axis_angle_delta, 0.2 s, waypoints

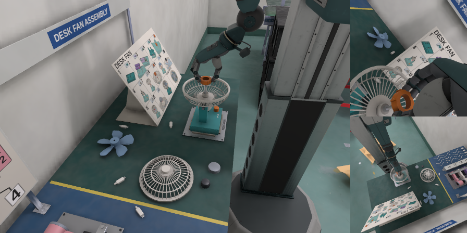R 23 -377 212, -10 -1 -99, 1 -100 1, 35, tips 15 21 124, 21 71 126, 4 71 125. Base. Camera 728 -350 608, -76 -16 -63, -17 98 -4

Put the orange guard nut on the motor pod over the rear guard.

position: 0.0 0.0 -0.9; gripper: 2.1; thumb: 0.2 1.7 -0.4; index: -0.1 -1.1 -0.2; middle: 0.0 -0.5 -0.1
base: 0.0 0.0 0.0
